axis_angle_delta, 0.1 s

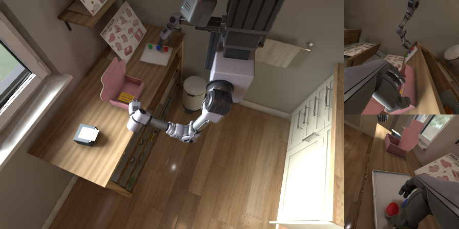R 450 -533 75, 0 0 -100, 74 68 0, 53, tips 15 13 124, 24 81 125, 5 81 125, -11 40 66, -27 37 60. L 509 120 122, 33 -34 -88, -5 93 -38, 35, tips 15 -21 125, 23 -71 125, 5 -72 125, -13 -72 121, -33 -73 110. Base. Camera 144 721 1286, 10 -46 -88, -98 -18 -2

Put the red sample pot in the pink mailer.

right position: 0.0 0.0 -1.1; gripper: 5.3; thumb: 0.0 0.0 0.0; index: 0.0 0.0 0.0; middle: 0.0 0.0 0.0; ring: 0.0 0.0 0.0; little: 0.0 0.0 -0.1
left position: 0.0 0.0 0.0; gripper: 3.6; thumb: 0.0 0.0 0.0; index: 0.0 0.0 0.0; middle: 0.0 0.0 0.0; ring: 0.1 0.1 0.0; little: 0.0 0.0 0.0
base: 0.0 0.0 0.0
